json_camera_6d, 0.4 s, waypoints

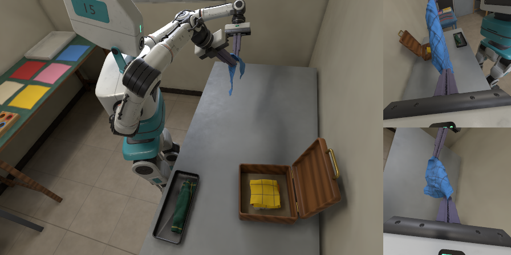R 170 -272 952, 68 28 68, 73 -21 -65, 2. L 229 -364 1169, -8 100 -3, -93 -6 36, 2. Base. Camera 1052, -15 -62 -77
{"right": {"position": [0.170, -0.272, 0.952], "rotation": [0.038, -0.937, 0.347, 0.732, -0.211, -0.648], "gripper": 0.002}, "left": {"position": [0.229, -0.364, 1.169], "rotation": [-0.357, -0.055, -0.932, -0.931, -0.060, 0.360], "gripper": 0.002}, "base": [0.000, 0.000, 0.000]}

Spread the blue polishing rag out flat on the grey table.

{"right": {"position": [0.170, -0.273, 0.949], "rotation": [0.031, -0.935, 0.353, 0.733, -0.219, -0.644], "gripper": 0.000}, "left": {"position": [0.228, -0.363, 1.168], "rotation": [-0.351, -0.054, -0.935, -0.934, -0.057, 0.354], "gripper": 0.000}, "base": [0.000, 0.000, 0.000]}
